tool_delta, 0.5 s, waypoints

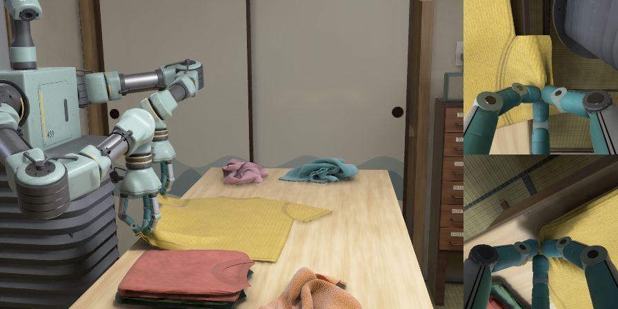R -218 425 1240, 1 100 0, 93 0 37, 3, tips 0 -10 144, 8 5 143, -8 4 143. L -216 418 1552, 0 100 0, -95 0 -33, 1, tips 0 10 144, 7 -4 144, -7 -4 143. Base. Camera 1290, -1 20 98, 100 3 0

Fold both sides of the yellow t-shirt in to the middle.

R520476496501500496506t500518489i478487484m521488485 L486513495500500499509t500484490i478512483m521512484 B500500500
